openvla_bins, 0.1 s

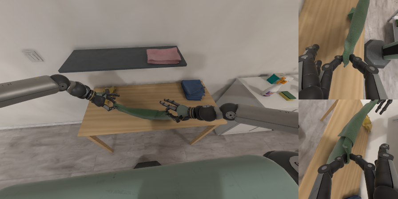R 120 83 636, -66 9 74, -37 -90 -23, 0, tips 0 -10 146, 23 84 143, 0 8 148, -23 78 145. L -230 43 668, 60 41 69, 12 80 -58, 0, tips 0 10 146, 23 -78 145, 0 -8 148, -23 -78 145. Base. Head -6 52. Camera 765, 0 -61 -79

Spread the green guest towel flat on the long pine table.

129 121 125 117 130 132 0 128 128 128 128 128 128 128 128 128 128 128 128 128 126 121 127 129 128 1 128 128 128 128 128 128 128 128 128 128 128 128 128 128 128 128 128
